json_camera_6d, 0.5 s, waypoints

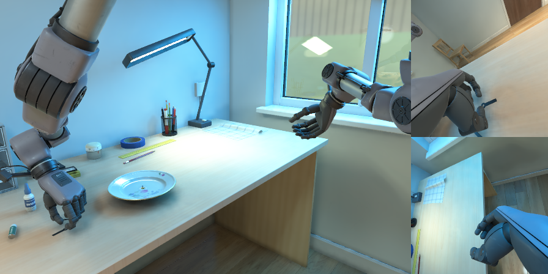R 304 -45 1007, -89 34 32, 46 56 68, 27, tips 15 26 124, 22 68 126, 5 68 125, -13 68 122, -33 69 110. L -351 224 746, 3 96 29, -90 -10 42, 9, tips 16 -29 108, 22 -64 110, 5 -43 74, -11 -40 66, -27 -38 59. Base. Camera 430, -2 -96 -29
{"right": {"position": [0.304, -0.045, 1.007], "rotation": [-0.050, -0.753, 0.656, 0.462, 0.565, 0.684], "gripper": 0.027, "thumb": [0.015, 0.026, 0.124], "index": [0.022, 0.068, 0.126], "middle": [0.005, 0.068, 0.125], "ring": [-0.013, 0.068, 0.122], "little": [-0.033, 0.069, 0.110]}, "left": {"position": [-0.351, 0.224, 0.746], "rotation": [-0.431, 0.268, -0.861, -0.902, -0.102, 0.420], "gripper": 0.009, "thumb": [0.016, -0.029, 0.108], "index": [0.022, -0.064, 0.110], "middle": [0.005, -0.043, 0.074], "ring": [-0.011, -0.040, 0.066], "little": [-0.027, -0.038, 0.059]}, "base": [0.000, 0.000, 0.000]}

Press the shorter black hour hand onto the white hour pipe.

{"right": {"position": [0.303, -0.045, 1.006], "rotation": [-0.050, -0.753, 0.656, 0.461, 0.565, 0.684], "gripper": 0.027, "thumb": [0.015, 0.027, 0.124], "index": [0.023, 0.068, 0.126], "middle": [0.005, 0.068, 0.125], "ring": [-0.013, 0.069, 0.122], "little": [-0.032, 0.069, 0.110]}, "left": {"position": [-0.350, 0.235, 0.749], "rotation": [-0.431, 0.267, -0.862, -0.902, -0.103, 0.419], "gripper": 0.009, "thumb": [0.016, -0.029, 0.108], "index": [0.023, -0.064, 0.110], "middle": [0.005, -0.043, 0.073], "ring": [-0.011, -0.040, 0.066], "little": [-0.027, -0.038, 0.060]}, "base": [0.000, 0.000, 0.000]}
